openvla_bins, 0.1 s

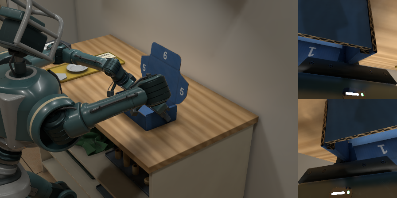R 71 75 1755, 46 56 69, -56 -41 72, 9. L -55 -13 1920, 46 56 68, -56 -41 72, 9. Base. Camera 964, 0 -87 -50

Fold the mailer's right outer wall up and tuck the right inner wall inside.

128 128 128 128 128 128 0 128 128 128 128 128 128 11 128 128 128
